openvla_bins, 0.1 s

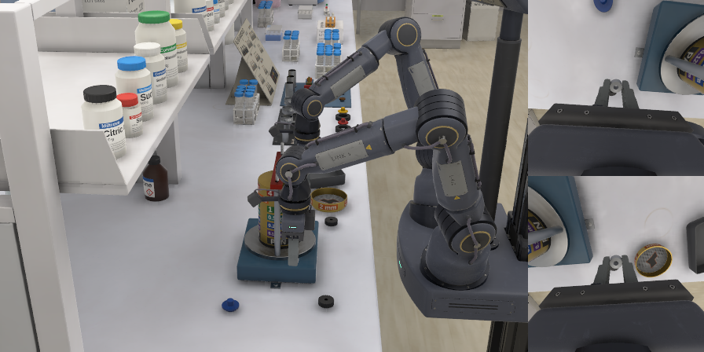R 114 15 1872, 1 90 43, 10 -43 90, 21. L 66 179 1529, 0 90 43, 10 -43 90, 21. Base. Camera 937, -1 -90 -43

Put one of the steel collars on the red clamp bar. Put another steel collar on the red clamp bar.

128 112 120 128 128 128 29 128 112 121 128 128 128 29 128 128 128
